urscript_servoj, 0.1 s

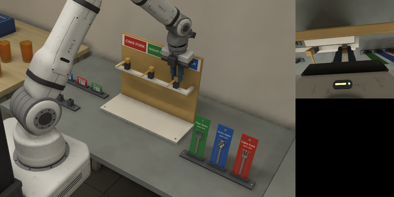R joints 22 27 102 3 43 -19, 580 -200 230, 14 -1 -99, -9 -100 0, 17. Torso joints 526. Camera -557 -663 933, 74 38 -55, 48 -87 5
servoj([0.3833, 0.4723, 1.7809, 0.0582, 0.7523, -0.3358])
rq_move(216)
set_torso([0.526])

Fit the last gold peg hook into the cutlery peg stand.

servoj([0.3834, 0.4736, 1.7825, 0.0590, 0.7478, -0.3365])
rq_move(176)
